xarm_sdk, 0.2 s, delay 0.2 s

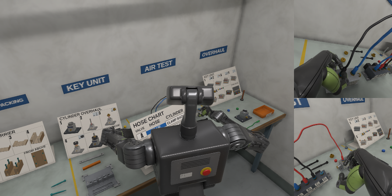R 600 -342 146, 56 52 -64, 76 -62 17, 12, tips 17 28 106, 17 66 108, 6 44 74, -10 40 66, -22 39 59. L 633 27 60, 22 -84 -50, -97 -23 -5, 1, tips 21 -35 106, 19 -58 107, 7 -45 62, -10 -43 56, -22 -42 51. Base. Camera -531 252 1055, 84 -14 -52, -20 -98 -5
right.set_servo_cartesian([599.8, -341.7, 145.7, 165.0, -48.1, 62.2])
right.set_gripper_position(107)
right.move_thumb(17.5, 27.9, 106.5)
right.move_index(17.4, 66.4, 107.9)
right.move_middle(6.0, 43.6, 74.0)
right.move_ring(-9.6, 40.2, 65.8)
right.move_little(-21.7, 39.3, 59.1)
left.set_servo_cartesian([632.6, 27.1, 59.7, -174.1, -60.1, -81.9])
left.set_gripper_position(10)
left.move_thumb(20.5, -35.5, 106.4)
left.move_index(18.8, -58.0, 107.0)
left.move_middle(6.6, -45.3, 62.5)
left.move_ring(-10.1, -42.9, 55.7)
left.move_little(-21.9, -42.1, 50.5)
base.move(0.0, 0.0, 0.0)

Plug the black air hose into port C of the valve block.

right.set_servo_cartesian([601.0, -341.7, 145.0, 165.1, -48.1, 62.2])
right.set_gripper_position(108)
right.move_thumb(17.5, 27.8, 106.5)
right.move_index(17.0, 66.7, 108.0)
right.move_middle(6.0, 43.9, 74.1)
right.move_ring(-9.7, 40.1, 64.9)
right.move_little(-21.6, 39.3, 59.2)
left.set_servo_cartesian([627.1, 29.6, 55.4, -175.8, -59.6, -80.7])
left.set_gripper_position(46)
left.move_thumb(21.1, -31.5, 108.4)
left.move_index(18.3, -61.4, 107.2)
left.move_middle(6.6, -45.3, 62.6)
left.move_ring(-10.2, -42.8, 55.5)
left.move_little(-21.6, -41.7, 50.6)
base.move(0.0, 0.1, 0.0)
